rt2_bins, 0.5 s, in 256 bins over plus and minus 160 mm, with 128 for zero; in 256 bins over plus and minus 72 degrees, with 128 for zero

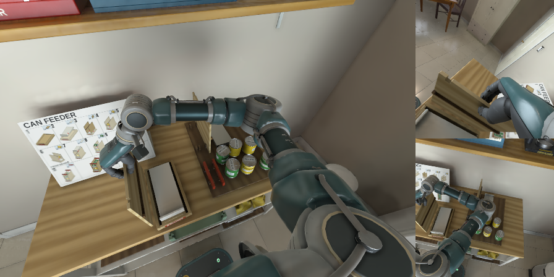R 442 97 1069, -1 0 -100, 3 100 0, 3, tips 15 37 124, 24 55 125, 6 55 126, -10 43 56, -22 42 51. Base. Head -25 50. Camera 124 -35 1516, 57 -27 -77, -43 -90 0

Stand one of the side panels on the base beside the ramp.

0 127 122 124 128 127 129 255 128 128 128 128 128 128 128 128 128 128 128 128 128 128 128 128 128 128 128 128
